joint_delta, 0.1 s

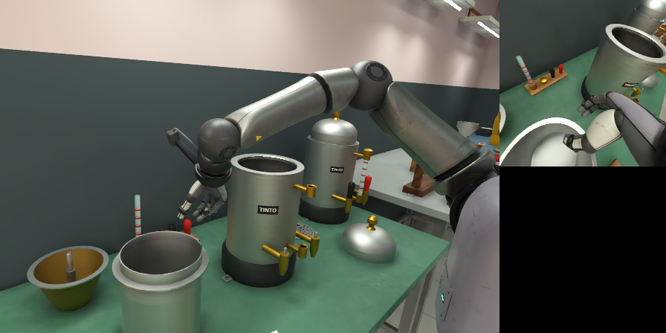R joints 130 7 47 86 108 73 -11, 568 -12 237, 46 28 -85, -6 -94 -34, 42, tips 13 12 104, 20 67 105, 5 66 105, -9 34 55. Torso joints 695. Base. Camera 211 461 525, 42 -86 -29, -88 -46 7

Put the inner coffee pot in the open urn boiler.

R481491489507482477525499t500500500i500500500m500501500r500500500 B500500500
